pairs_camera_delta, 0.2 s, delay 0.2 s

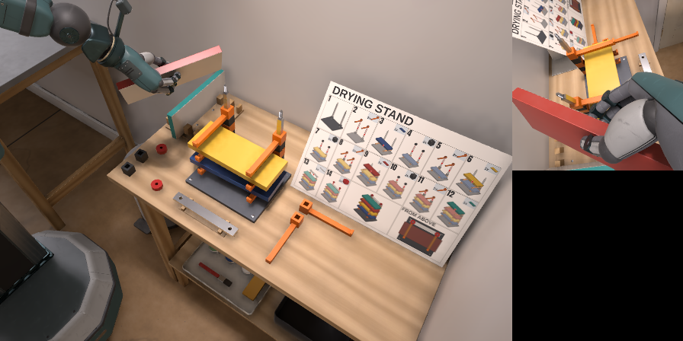R -196 -226 890, 38 -27 88, 47 88 7, 13, tips 14 32 124, 24 60 126, 6 60 125. Base. Camera 874, 1 -61 -79

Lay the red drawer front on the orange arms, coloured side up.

position x=-3 y=+28 z=-49 rotation rx=+12.3 ry=+8.3 rz=+20.0 grip=-13 thumb thumb_x=+3 thumb_y=+22 thumb_z=-8 index index_x=-2 index_y=-13 index_z=-5 middle middle_x=+0 middle_y=-13 middle_z=-6 | base forward=+0 left=+0 turn_left=+0.0
